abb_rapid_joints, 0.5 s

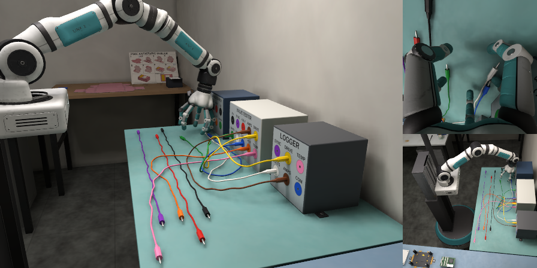R joints -17 58 68 7 69 56, 635 205 37, -27 3 -96, 71 -66 -22, 108, tips 0 -63 146, 59 -19 146, 35 49 147, -37 51 147, -60 -19 147. Torso joints 666. Base. Camera 217 -1003 393, 33 90 -29, 94 -35 -1
MoveAbsJ [-17.0,58.2,67.8,6.6,68.6,55.7], vmax, fine, tool0;
g_MoveTo 107.7;
Set_thumb [0.0,-62.9,146.4];
Set_index [59.5,-19.3,146.4];
Set_middle [35.0,48.6,147.0];
Set_ring [-36.7,51.0,146.6];
Set_little [-59.6,-19.4,146.7];
Set_torso [666.2];
Set_base [0.0,0.0,0.0];

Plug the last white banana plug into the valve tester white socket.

MoveAbsJ [-17.6,55.6,73.4,7.1,65.6,55.8], vmax, fine, tool0;
g_MoveTo 111.5;
Set_index [59.2,-19.0,146.4];
Set_middle [38.1,52.3,146.0];
Set_ring [-36.4,50.7,146.4];
Set_little [-59.4,-19.2,146.6];
Set_base [0.3,0.0,0.0];
